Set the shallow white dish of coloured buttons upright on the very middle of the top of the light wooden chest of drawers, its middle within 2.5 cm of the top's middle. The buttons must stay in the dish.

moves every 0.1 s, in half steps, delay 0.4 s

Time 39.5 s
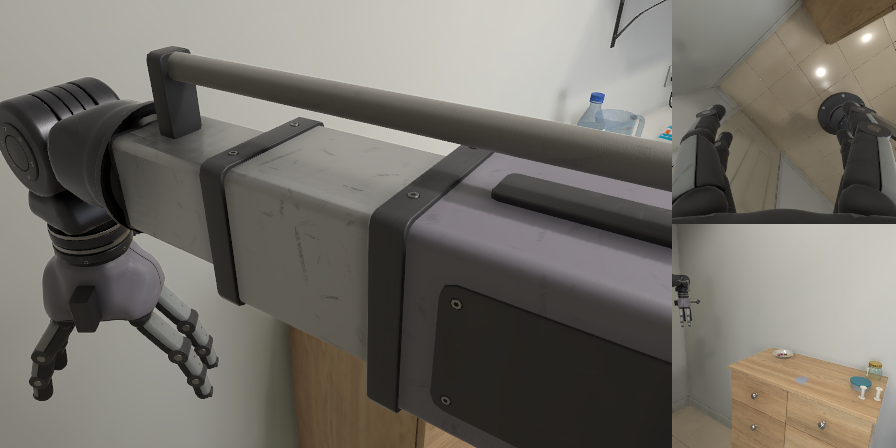C530 R447596348496600505600504503126t518426647i518574647m482574647r482426647e470535330

hold
R503500505501494502500
R509500513504484502500
R517498527507470503500
R527498542511454505500
R534496554515442504500
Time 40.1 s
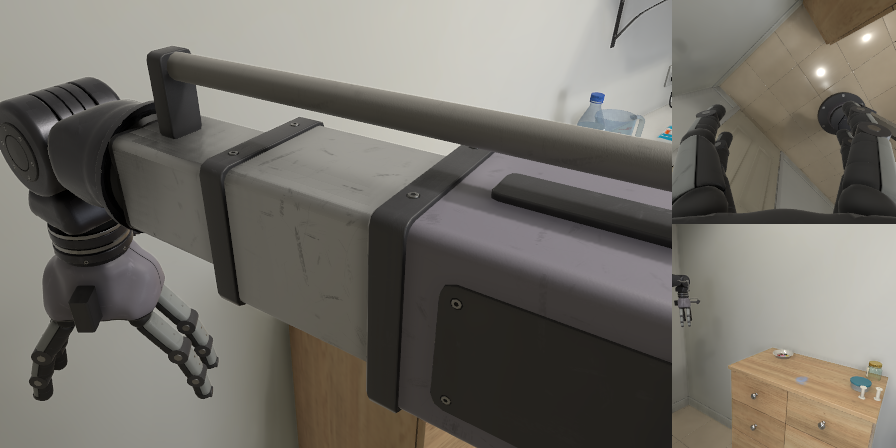C530 R447596348495600506600505504126t518426647i518574647m482574647r482426647e470535330

R539496558518436504500
R538494561518434502500
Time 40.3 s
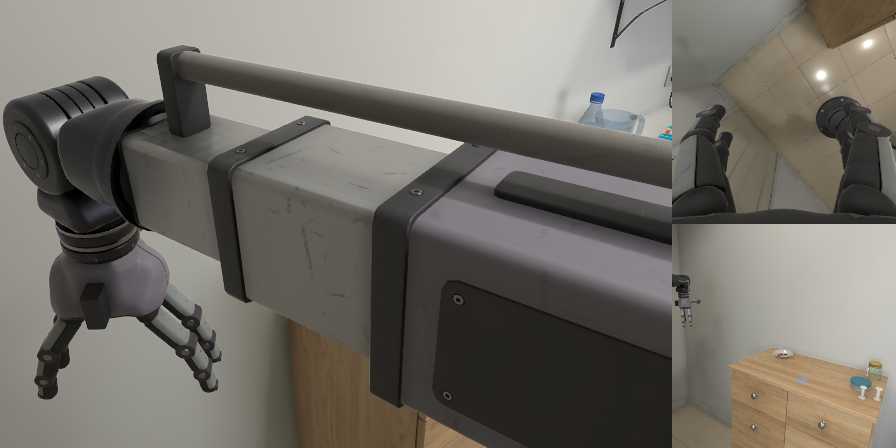C530 R449596351494600507599505514126t518426647i518574647m482574647r482426647e472535331

R540494563520432498500
R539494565522432497500
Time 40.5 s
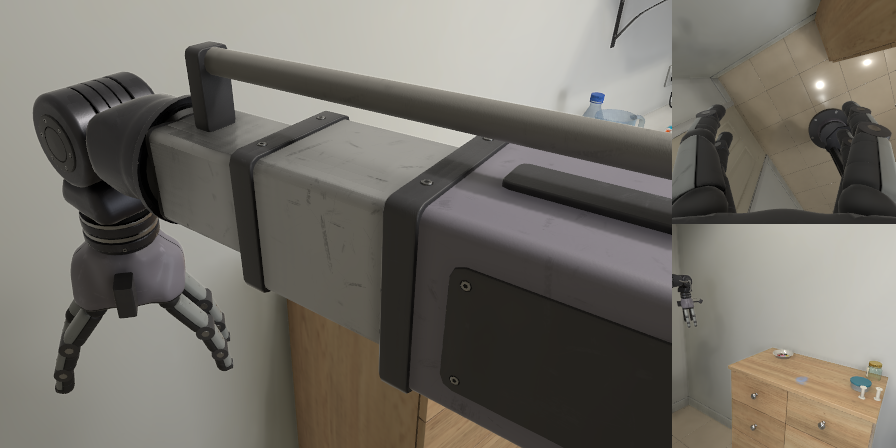C530 R453595358489599511592505539126t518426647i518574647m482574647r482426647e477535334

R540494563521434495500
R541494564521434492500
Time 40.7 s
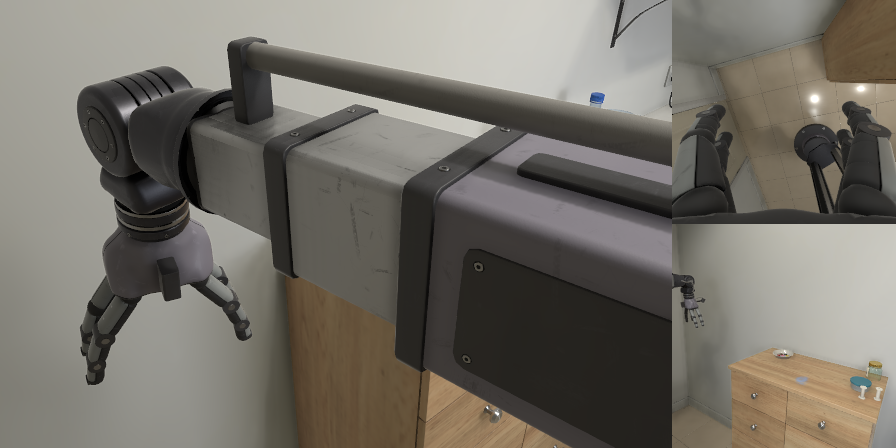C530 R456595362486598514584504555126t518426647i518574647m482574647r482426647e483535337

R541494564523434491500
R539496565524434488500
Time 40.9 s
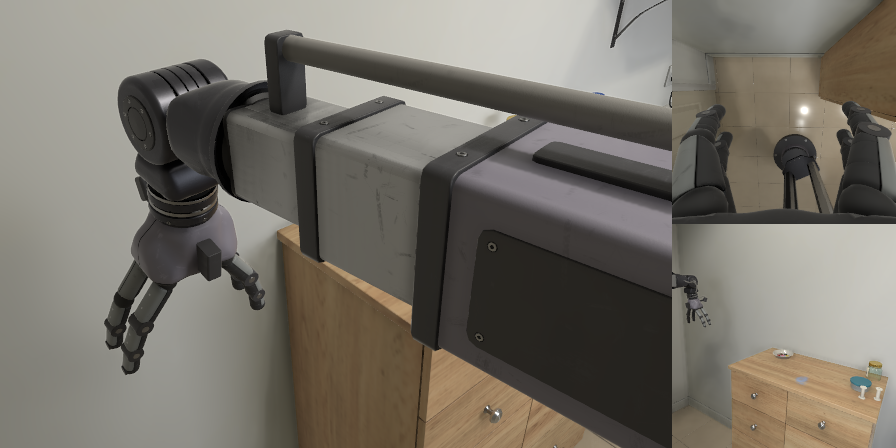C530 R460594369484597518568498573126t518426647i518574647m482574647r482426647e488535341

R540496567524434485500
R541494569523436484500
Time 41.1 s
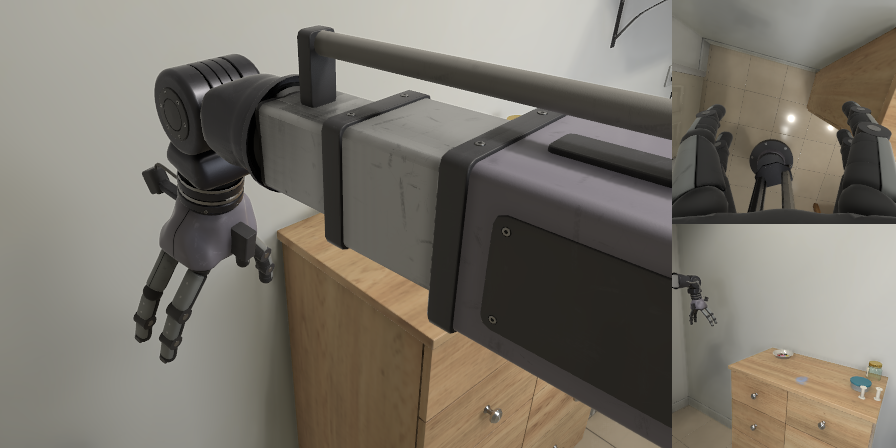C530 R464594376481596520549491587126t518426647i518574647m482574647r482426647e492534345

R543496570520436483500
R543496570520438481500
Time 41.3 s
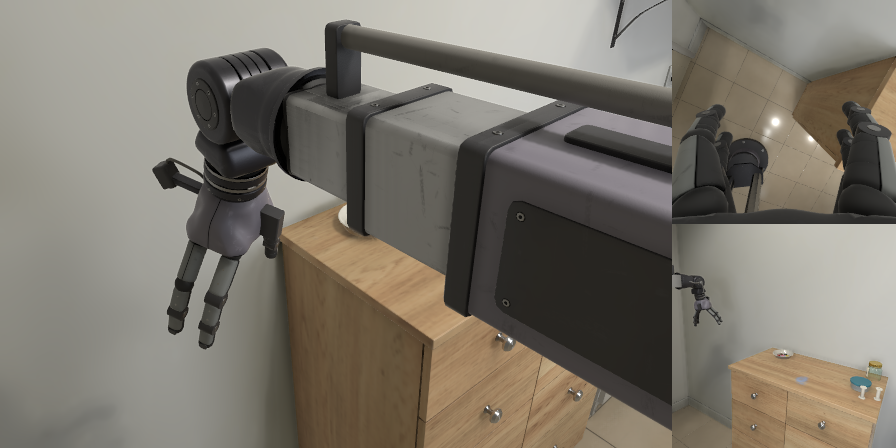C530 R468593383480595524527482595126t518426647i518574647m482574647r482426647e497535349

R545498574519436479500
R545498574518436477500
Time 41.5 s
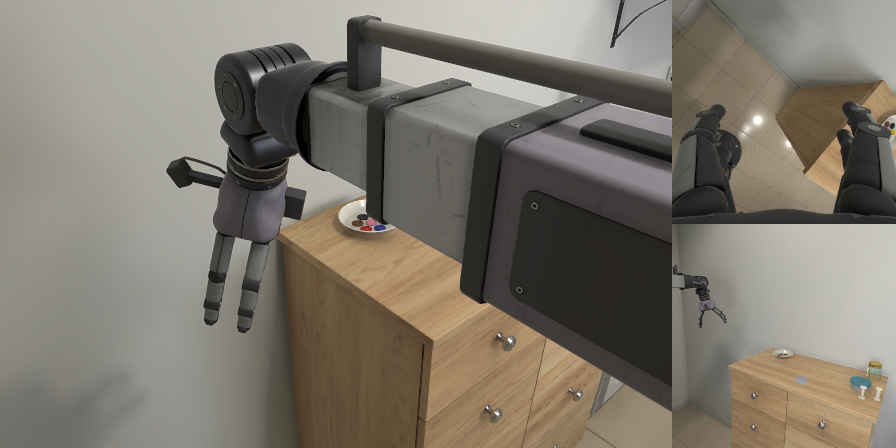C530 R473593390479594527503473596126t518426647i518574647m482574647r482426647e500535354

R543498575517436476500
R544498576517436476500
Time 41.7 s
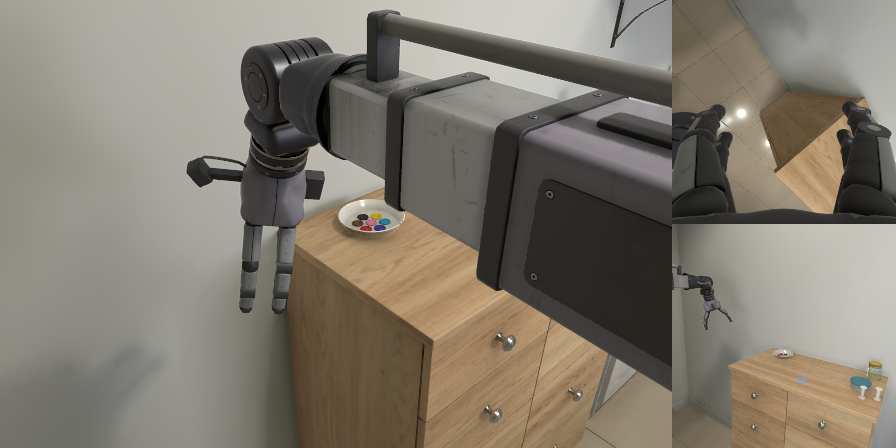C530 R477592398479594528480467592126t518426647i518574647m482574647r482426647e504535359

R546500578517436476500
R551500582516436474500
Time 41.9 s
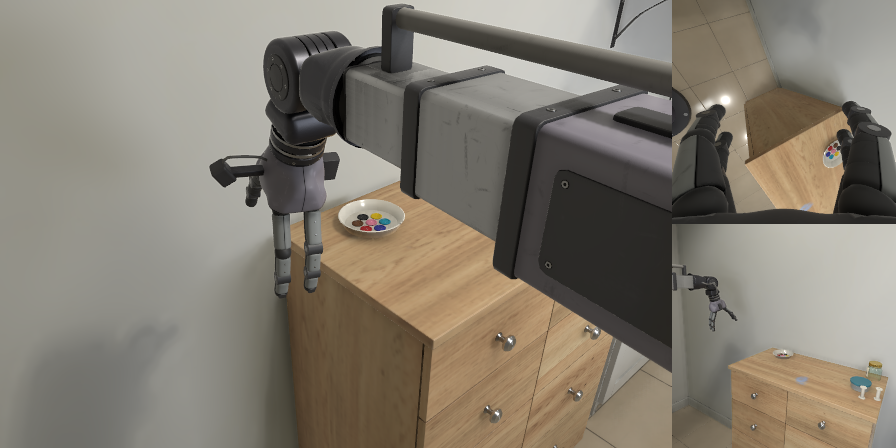C530 R482592405479593530457464583126t518426647i518574647m482574647r482426647e507535366

R550500584516436474500
R553498588516438474500
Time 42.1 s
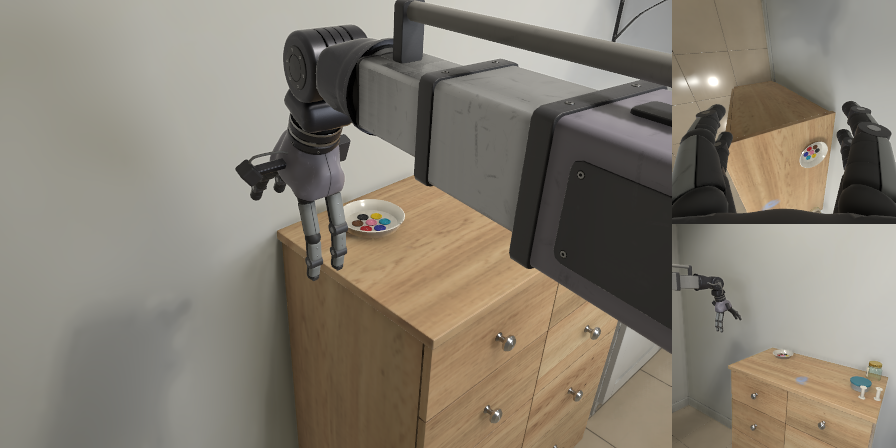C530 R486592413481593530437464569126t518426647i518574647m482574647r482426647e510534372

R554498589517438473500
R557498594517438473500
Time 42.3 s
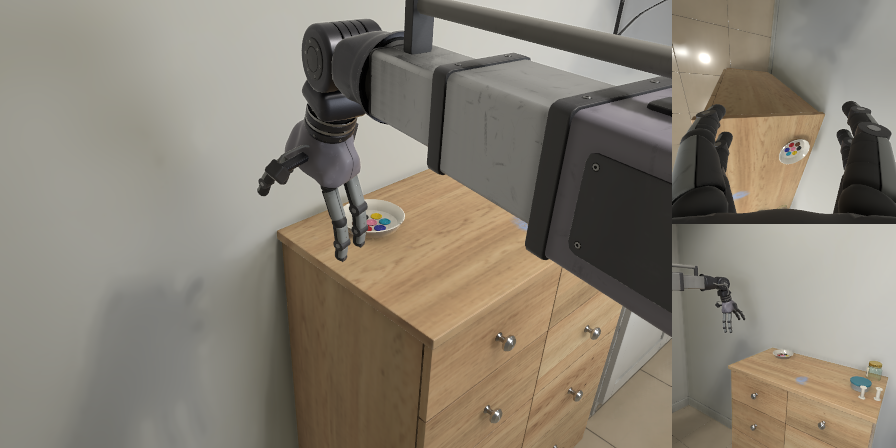C530 R491592421482593532420467551126t518426647i518574647m482574647r482426647e514535379

R557498597516440474500
R557498594514448475500
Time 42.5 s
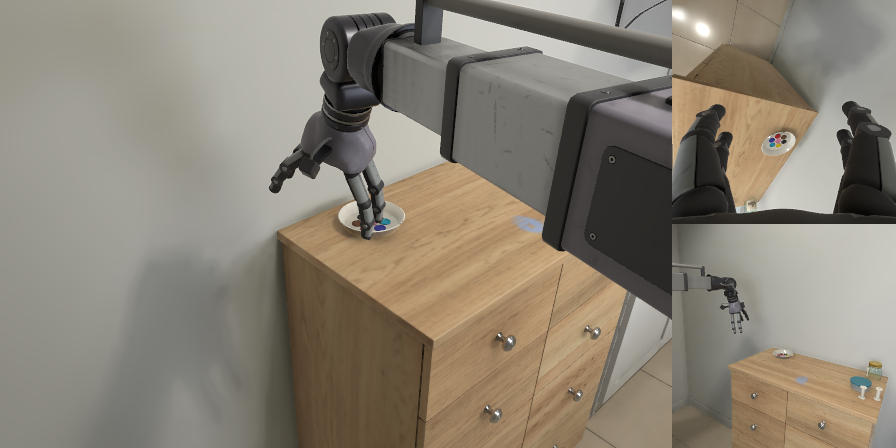C530 R497592430483593532408473530126t518426647i518574647m482574647r482426647e517534387

R554498589514458478500
R543498570511472485500
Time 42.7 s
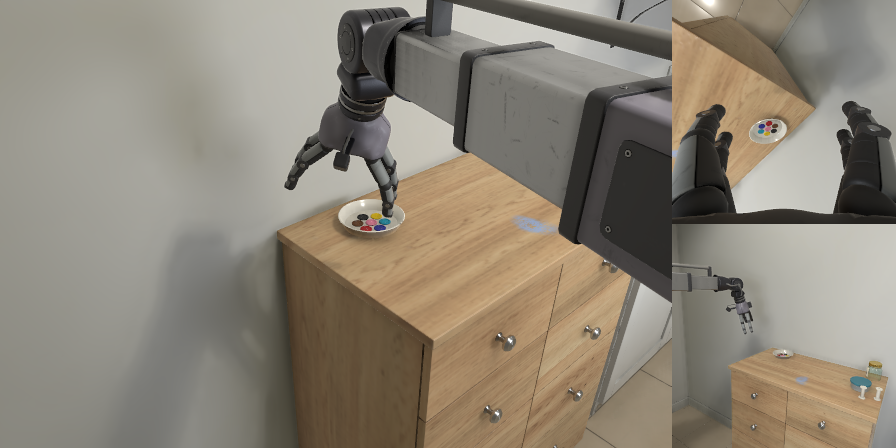C530 R503591440484593535402481507126t518426647i518574647m482574647r482426647e521534396

R530498550507482490500
R517498527504492495500
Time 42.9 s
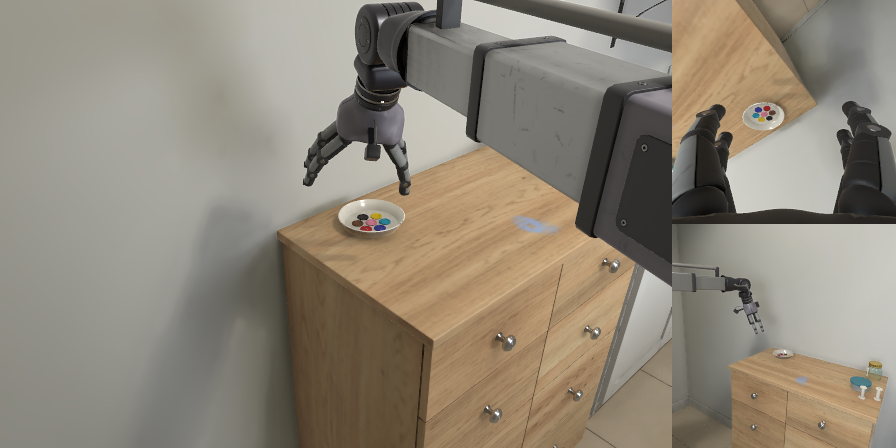C530 R509591450486592536401490487126t518426647i518574647m482574647r482426647e525534404

R506498513
hold
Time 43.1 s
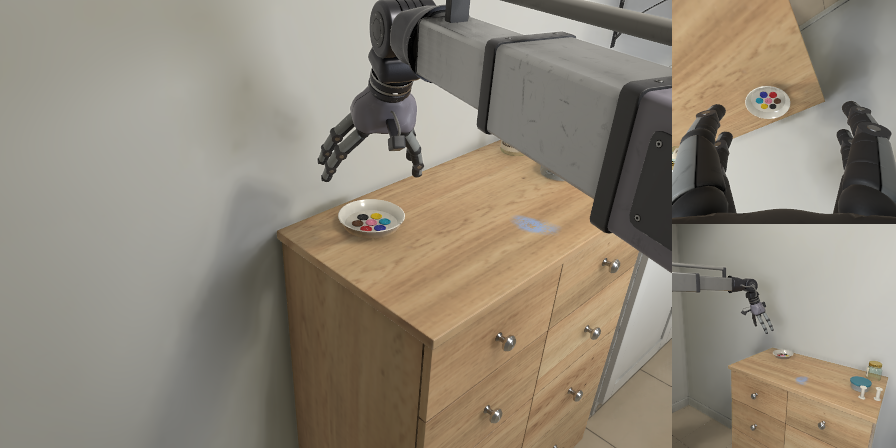C530 R513591458487591538403496475126t518426647i518574647m482574647r482426647e529535411

hold
R500500500
